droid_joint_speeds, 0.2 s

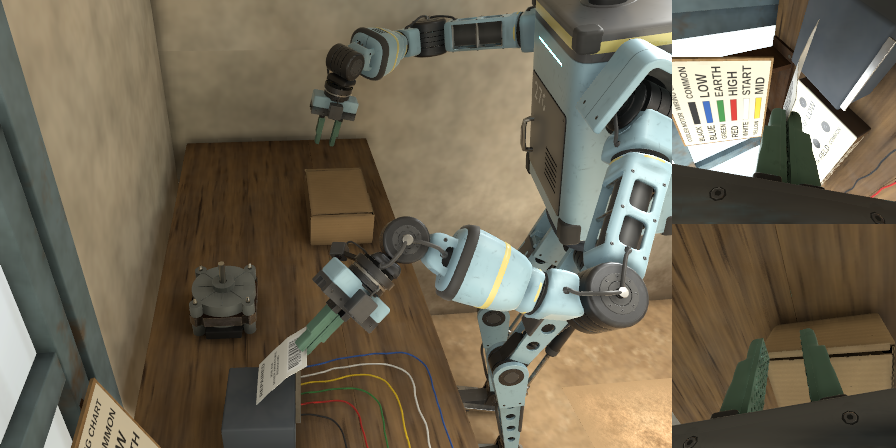R joints 85 28 -79 80 68 -82 -48, 575 -158 144, 21 3 -98, -96 -15 -21, 28. L joints 33 52 -12 94 15 -68 121, 558 580 189, 65 49 -58, -64 -6 -77, 0. Torso joints 504. Base. Camera 509 1149 812, 2 -81 -58, -100 -4 3

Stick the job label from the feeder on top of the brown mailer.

[0.00, 0.00, 0.00, 0.00, 0.00, 0.00, 0.00, 0.75, -0.04, 0.04, 0.00, 0.25, 0.27, -0.11, -0.19, 1.00, 0.000, 0.000, 0.000, 0.00]
